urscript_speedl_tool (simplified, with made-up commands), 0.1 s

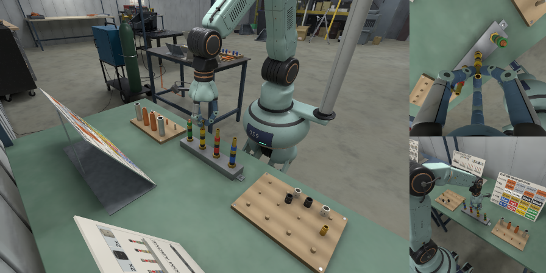R -2 353 613, -1 100 -1, 54 1 84, 10, tips 0 -12 146, 12 6 146, -12 6 147. Base. Camera 496, 1 56 83, 100 -2 0

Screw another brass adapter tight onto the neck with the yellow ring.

speedl(in_tool([0.005, 0.001, 0.001, 0.00, 0.02, -2.07]), a=5)
rq_move(223)
set_thumb([0.000, -0.009, 0.001])
set_index([0.000, 0.000, 0.000])
set_middle([0.000, 0.000, 0.000])
set_base([0.000, 0.000, 0.00])
